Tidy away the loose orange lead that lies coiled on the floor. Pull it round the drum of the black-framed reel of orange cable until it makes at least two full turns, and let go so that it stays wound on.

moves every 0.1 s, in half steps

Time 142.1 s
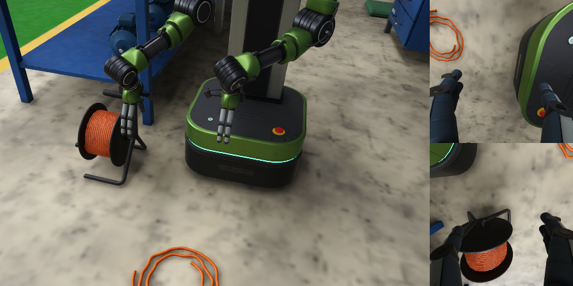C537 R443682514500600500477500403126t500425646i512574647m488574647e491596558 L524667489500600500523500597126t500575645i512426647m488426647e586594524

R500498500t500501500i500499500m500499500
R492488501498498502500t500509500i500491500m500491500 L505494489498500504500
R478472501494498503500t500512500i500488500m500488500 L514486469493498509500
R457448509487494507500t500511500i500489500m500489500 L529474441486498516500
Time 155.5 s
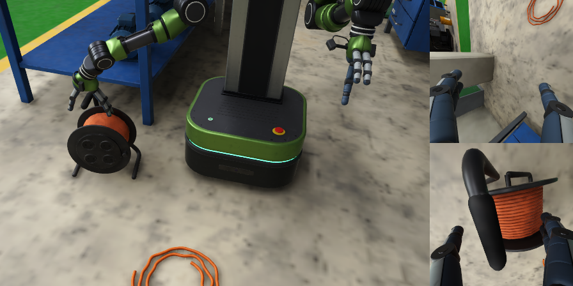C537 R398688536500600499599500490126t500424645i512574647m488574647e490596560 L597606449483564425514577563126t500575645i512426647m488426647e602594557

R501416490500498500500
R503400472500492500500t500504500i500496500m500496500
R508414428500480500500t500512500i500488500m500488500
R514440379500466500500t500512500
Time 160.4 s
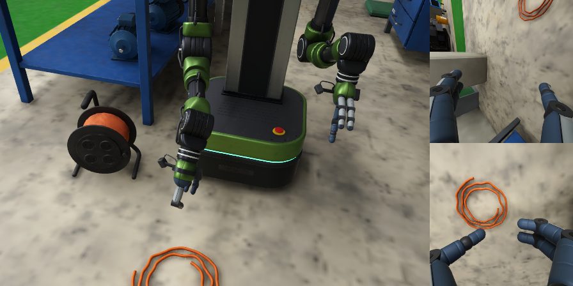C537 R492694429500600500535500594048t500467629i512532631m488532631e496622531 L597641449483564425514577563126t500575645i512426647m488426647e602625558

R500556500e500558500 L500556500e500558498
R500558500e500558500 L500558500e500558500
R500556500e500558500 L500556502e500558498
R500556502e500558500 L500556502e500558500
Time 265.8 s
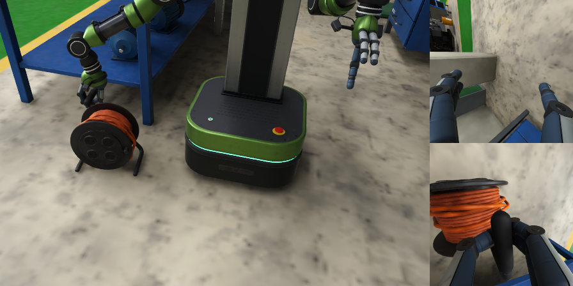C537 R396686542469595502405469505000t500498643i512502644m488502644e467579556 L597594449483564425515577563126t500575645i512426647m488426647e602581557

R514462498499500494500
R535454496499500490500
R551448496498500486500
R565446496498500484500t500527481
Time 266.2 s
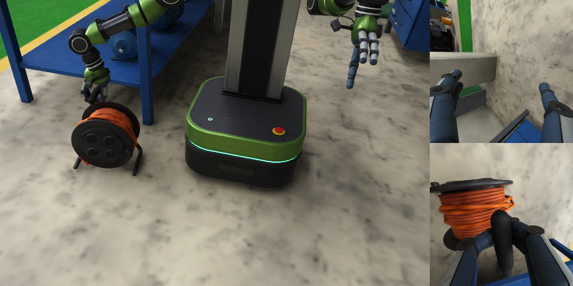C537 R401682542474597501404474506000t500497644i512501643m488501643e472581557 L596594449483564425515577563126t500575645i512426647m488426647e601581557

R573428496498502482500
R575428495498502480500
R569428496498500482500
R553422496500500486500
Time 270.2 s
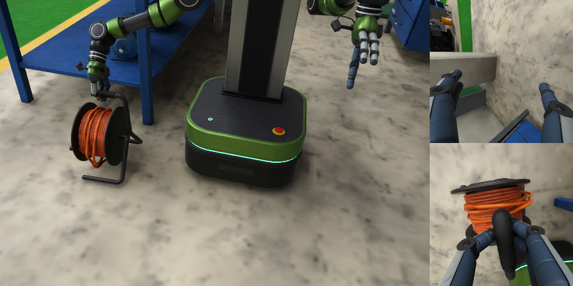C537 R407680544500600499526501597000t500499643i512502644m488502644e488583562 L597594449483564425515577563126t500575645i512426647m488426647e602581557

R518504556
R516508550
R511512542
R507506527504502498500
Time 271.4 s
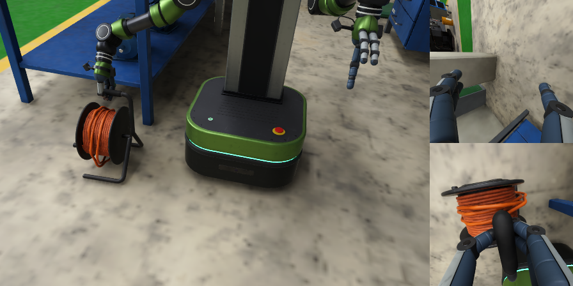C537 R410685554499600500526500596000t500499642i512503644m488503644e487583563 L597594449483564425514577563126t500575645i512426647m488426647e602581557

Rt500498500i500501500m500501500
Rt500498500i500502500m500503500
Rt500498499i500504499m500503499
Rt500492501i500511501m500508501
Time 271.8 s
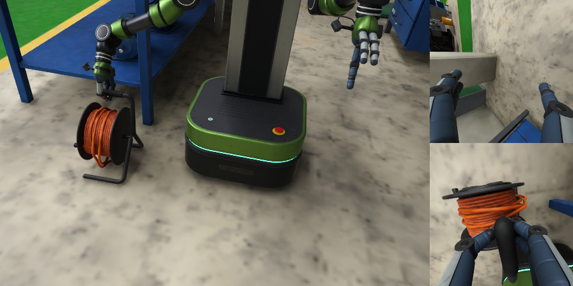C537 R409686554499600500527500596000t500496642i512505644m488506644e486583563 L597594449483564425514577563126t500575645i512426647m488426647e602581557

Rt500480502i500518502m500517501
Rt500475503i500522503m500527502
Rt500473502i500525502m500531501
R502498500t500472501i500528501m500526502
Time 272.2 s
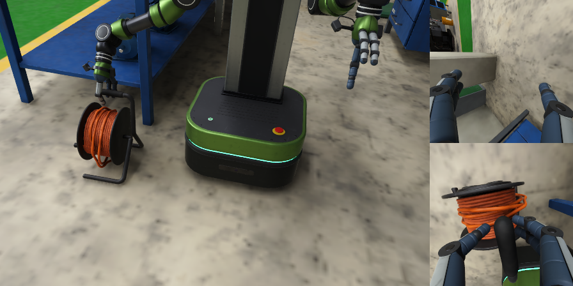C537 R410686554500600500526500596047t500468646i512530647m488535646e487583563 L597594449483564425514577563126t500575645i512426647m488426647e602581557

R502478500t500474501i500524501m500526500
R502450500t500471500i500533499m500528500
R502416500t500469499i500526500m500528499
R502392500
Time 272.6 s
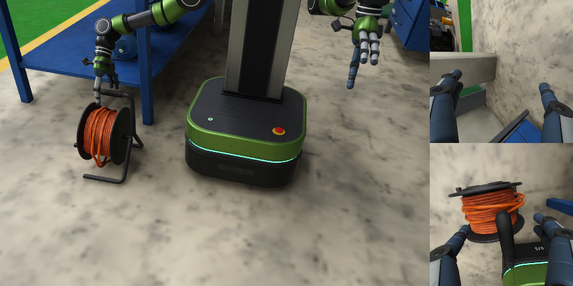C537 R410680554500600500526500596109t500437647i512562648m488564647e490583563 L597594449483564425514577563126t500575645i512426647m488426647e602581557

R502392500t500488499i500507500
R502406500i500506499m500503500
R502438500i500505499
R500464500
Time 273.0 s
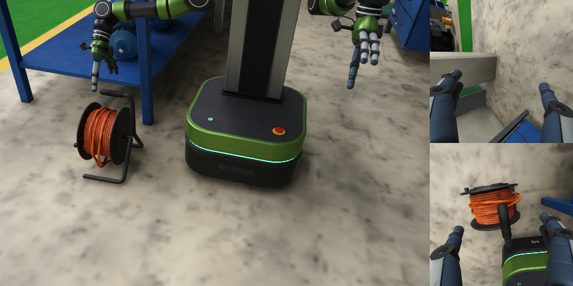C537 R410664554500600500526500596126t500425646i512573647m488574646e497584562 L597594449483564425514577563126t500575645i512426647m488426647e602581557

hold
hold
hold
hold
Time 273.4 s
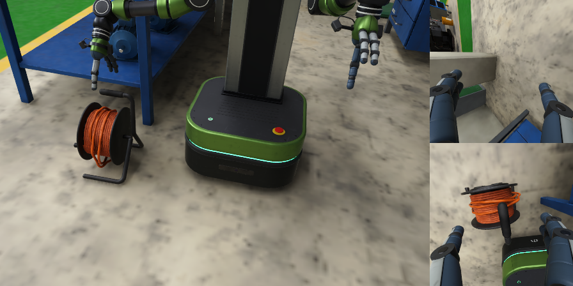C537 R410663554500600500526500596126t500425646i512574647m488574647e497584562 L597594449483564425514577563126t500575645i512426647m488426647e602581557

hold
hold
hold
hold
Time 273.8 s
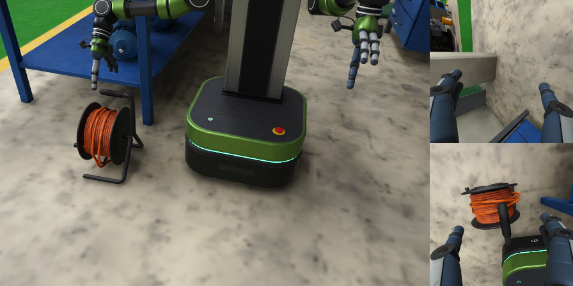C537 R410663554500600500526500596126t500425646i512574647m488574647e497584562 L597594449483564425514577563126t500575645i512426647m488426647e602581557

hold
hold
hold
hold
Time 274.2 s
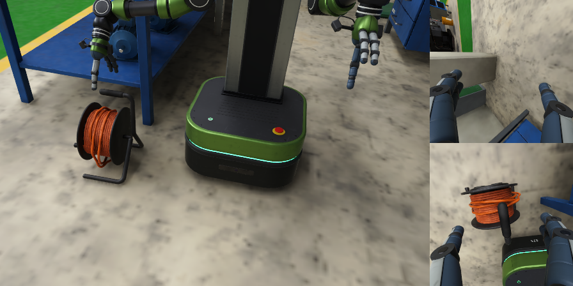C537 R410663554500600500526500596126t500425646i512574647m488574647e497584562 L597594449483564425514577563126t500575645i512426647m488426647e602581557

done
